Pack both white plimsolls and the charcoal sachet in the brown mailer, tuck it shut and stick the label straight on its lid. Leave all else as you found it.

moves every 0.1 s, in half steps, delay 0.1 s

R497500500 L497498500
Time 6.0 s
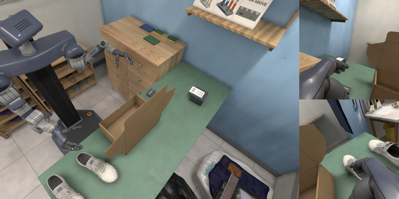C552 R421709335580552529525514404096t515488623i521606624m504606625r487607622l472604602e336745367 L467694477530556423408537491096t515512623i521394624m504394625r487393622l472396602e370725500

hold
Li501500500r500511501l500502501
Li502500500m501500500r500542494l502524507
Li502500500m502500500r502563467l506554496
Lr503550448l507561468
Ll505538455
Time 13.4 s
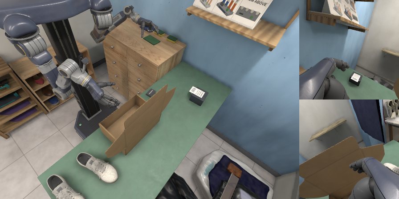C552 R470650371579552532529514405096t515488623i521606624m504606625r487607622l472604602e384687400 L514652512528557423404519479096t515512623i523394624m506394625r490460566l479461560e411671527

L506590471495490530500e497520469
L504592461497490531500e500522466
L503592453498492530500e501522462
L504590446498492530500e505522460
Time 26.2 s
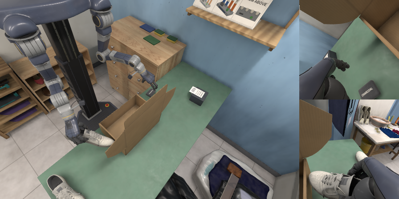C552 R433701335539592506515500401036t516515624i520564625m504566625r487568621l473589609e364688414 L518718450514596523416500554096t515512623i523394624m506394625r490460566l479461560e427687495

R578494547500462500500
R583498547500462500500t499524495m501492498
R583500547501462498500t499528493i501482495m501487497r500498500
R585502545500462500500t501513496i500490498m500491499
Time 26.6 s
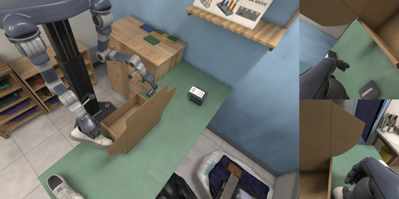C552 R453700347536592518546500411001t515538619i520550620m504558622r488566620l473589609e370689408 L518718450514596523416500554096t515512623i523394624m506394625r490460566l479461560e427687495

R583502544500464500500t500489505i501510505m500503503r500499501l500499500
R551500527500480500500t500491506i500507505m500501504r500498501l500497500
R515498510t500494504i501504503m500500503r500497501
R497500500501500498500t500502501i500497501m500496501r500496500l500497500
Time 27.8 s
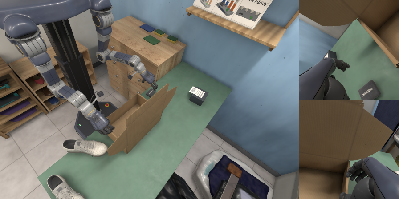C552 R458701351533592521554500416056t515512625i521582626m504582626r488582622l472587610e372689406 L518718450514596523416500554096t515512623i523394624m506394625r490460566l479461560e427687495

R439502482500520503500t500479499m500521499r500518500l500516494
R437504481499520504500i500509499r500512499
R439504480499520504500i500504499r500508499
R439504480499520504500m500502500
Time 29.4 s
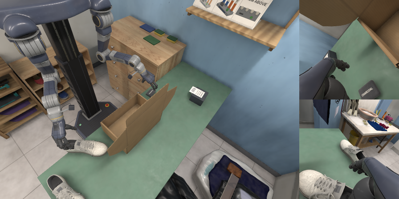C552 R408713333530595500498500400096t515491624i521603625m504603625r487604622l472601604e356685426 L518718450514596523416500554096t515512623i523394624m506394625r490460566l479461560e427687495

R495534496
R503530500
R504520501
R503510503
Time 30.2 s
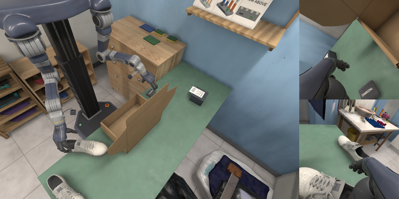C552 R408720332529596499496500400096t515491624i521603625m504603625r487604622l472601604e355685427 L518718450514596523416500554096t515512623i523394624m506394625r490460566l479461560e427687495

R521544502500494500500i500495500r500495500l500496502
R524556502t500506500i500495500m500495500r500495500l500495502
R523560501500498500500t500507500i500495500m500495500r500495500l500495502
R520558501t500507500i500495500m500495500r500495500l500495502
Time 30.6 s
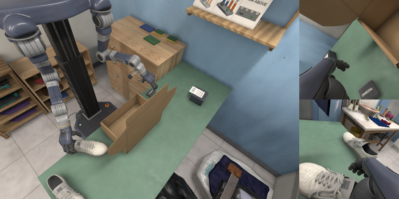C552 R413731333529596500499500400083t515499624i521597625m504597625r488598622l473593608e356685426 L518718450514596523416500554096t515512623i523394624m506394625r490460566l479461560e427687495

R514548502t500507500i500495500m500495500r500495500l500494501
R509534502t500506500i500495500m500495500r500495500
R503518503t500506500i500495500m500495500r500495500l500496500
Rt500501500i500495500m500495500r500495500l499502500
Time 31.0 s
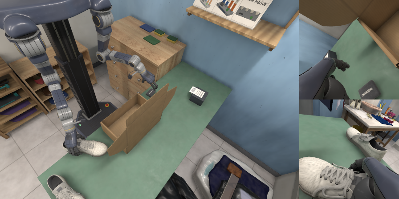C552 R416740333529596500499500400069t515506624i521589625m504590625r488590621l473586609e357686424 L518718450515596523416500554096t515512623i523394624m506394625r490460566l479461560e427687495

Ri500495500m500495500r500495500
Ri500495500m500495500r500495500
Ri500495500m500495500r500495500
Ri500495500m500495500r500495500
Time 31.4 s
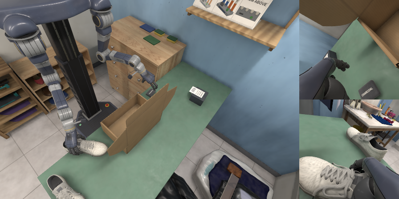C552 R416741333529596500499500400064t516505624i521584625m504585625r488585621l472589609e357686424 L518718450514596523416500554096t515512623i523394624m506394625r490460566l479461560e427687495

Ri500495500m500495500r500495500
R499500502i500495500m500495500r500495500
Ri500495500m500495500r499500500
Ri500501500m500495500r500501500
Rt500510501i500498500m500499500r500499500
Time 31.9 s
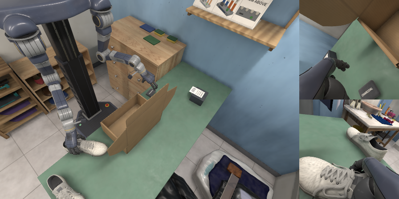C552 R416741333529596500499500400058t515506624i521579625m504578626r487581622l472588609e357686424 L518718450515596523416500554096t515512623i523394624m506394625r490460566l479461560e427687495

Rt500522499i500491499m500497499
Rt501532496i500485498m500493498r500496500l500499500
Rt502533495i500484497m500491498l500498500
Rt502532494i500482496m500489497r500495499
Rr501495499
Rr501495499l500499500
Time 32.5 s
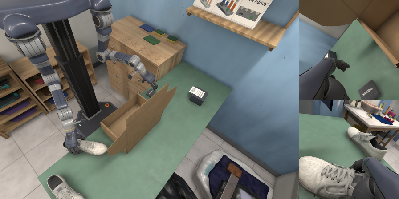C552 R416741333529596501499501400050t516512624i521576625m504576625r487578621l472587609e357686424 L518718450514596523416500554096t515512623i523394624m506394625r490460566l479461560e427687495

Rt501529495
R498492499498500499500
R500482497498500496500m500492498r500496500l500499500
R503466497498500493500t501530493i499481496m500488498r500496500
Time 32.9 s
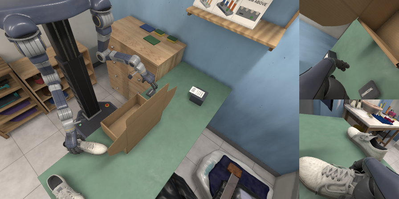C552 R416740332530595501499501400045t516515624i522575625m504575625r488576621l473585609e357686424 L518718450514596523416500554096t515512623i523394624m506394625r490460566l479461560e427687495

R503446497498498493500
R507430495499496492500t502529493i499481496r500496500l500499500
R512416495501492493500
R516410493498488496500r500496500
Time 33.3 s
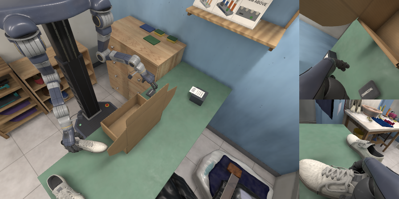C552 R418728331535594501501500400041t515516624i521572625m504572625r488574621l473584609e357686424 L518718450515596523416500554096t515512623i523394624m506394625r490460566l479461560e427687495

R521408491500484497500
R528416498501480498500r500496499l500499500
R539428504500476500500
R551444514500472500500
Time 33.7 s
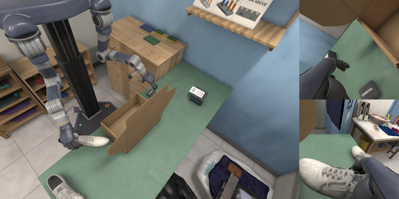C552 R425708331535594506517500401039t515517624i521571625m504570625r487571621l473583609e364688416 L518718450514596523416500554096t515512623i523394624m506394625r490460566l479461560e427687495

R562460523498468499500
R570472528500466497500
R577480533501466498500
R581484540500468500500t503530492i499481495m501490498l500499500
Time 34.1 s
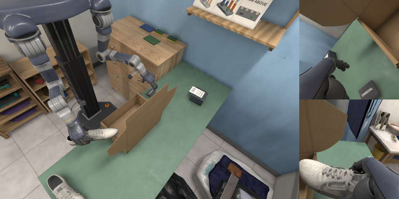C552 R438702336533593514538500408038t515518624i521571625m504570625r487571621l473583609e368689411 L518718450515596523416500554096t515512623i523394624m506394625r490460566l479461560e427687495

R586490544500470500500
R588494548501474498500
R589494549500476497500
R591496551498476499500
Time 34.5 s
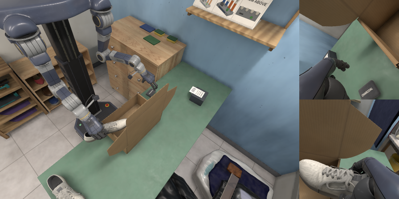C552 R460701347529593521559500420036t515518624i521569625m504569625r488570621l473582609e376688403 L518718450514596523416500554096t515512623i523394624m506394625r490460566l479461560e427687495

R591498551500476500500
R591500551501480498500
R591502551500484497500
R588506548500488497500
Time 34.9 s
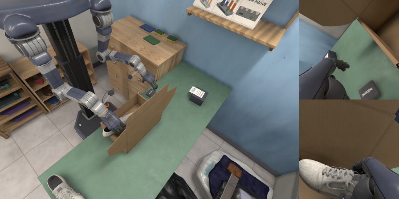C552 R478701357525593525570501429036t515518624i521569625m504569625r488570621l473582609e383687398 L518718450514596523416500554096t515512623i523394624m506394625r490460566l479461560e427687495

R582506546500490497500
R567506536
R546504526500496500500
R525500514
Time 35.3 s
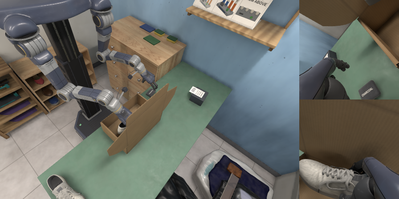C552 R495703365523594527575500434036t516518624i522569625m504569625r488570621l473582609e393684395 L518718450514596523416500554096t515512623i523394624m506394625r490460566l479461560e427687495

hold
hold
hold
R497496500
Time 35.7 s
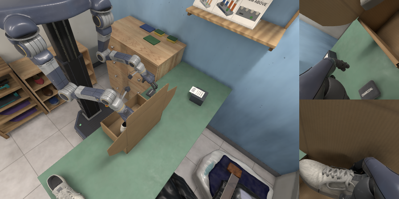C552 R497704367523594527575501434036t515518624i522569625m504569625r488570621l473582609e395683394 L518718450514596523416500554096t515512623i523394624m506394625r490460566l479461560e427687495

R499498502
R500510500
R500526497
R500548497
R500564497500500497500
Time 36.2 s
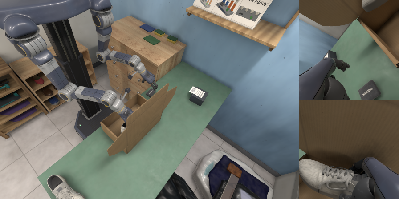C552 R497707366523594527575501434036t516518624i522569625m504569625r488570621l473582609e395683395 L518718450514596523416500554096t515512623i523394624m506394625r490460566l479461560e427687495

R498576499
R497580500
R499578502
R499574502
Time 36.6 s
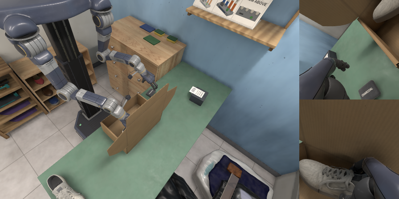C552 R498723366523593527576500435036t516518624i522569625m504569625r488570621l473582609e392684396 L518718450514596523416500554096t515512623i523394624m506394625r490460566l479461560e427687495

R497560500
R496544502
R497528500
R497516500
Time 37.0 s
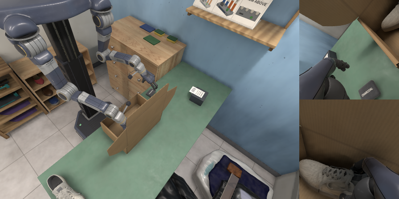C552 R498738366524593527576500435036t516518624i522569625m504569625r488570621l473582609e392684396 L518718450514596523416500554096t515512623i523394624m506394625r490460566l479461560e427687495

R497504500
hold
hold
R497498503t501516497i499491498m500496499r500499500
R497498503498500499500t500499500i500499500m500499500r500499500
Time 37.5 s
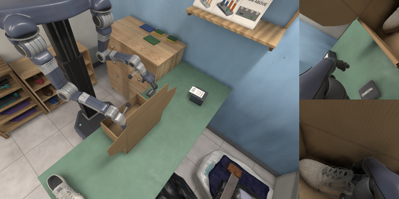C552 R498740366524593527575500434036t516518624i522569625m504569625r488570621l473582609e392684396 L518718450514596523416500554096t515512623i523394624m506394625r490460566l479461560e427687495

R496498502497500495500t500498500i500501500m500501500r500502500l500502500
R495500503495500493500t500498500i500502500m500503500r500503500l500503500
R495500503495500493500t500498500i500503500m500504500r500505500l500504500
R496498505494500492500t500494500i500508500m500509500r500508500l500507499
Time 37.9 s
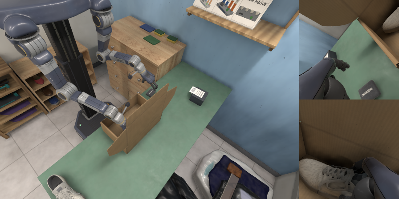C552 R497740366527593524575495434043t516515624i521573626m504572625r487573621l473584609e390685397 L518718450514596523416500554096t515512623i523394624m506394625r490460566l479461560e427687495

R495498503492500494500t499486500i500518499m500518500r500516501l500513496
R493496502494500492500t499477499i500527498m500522500r500521501l500516494
R489486501492500491500t500479499i499522499m500523500r500522500l500513494
R483472499491500489500t500489499i499509500r500515500
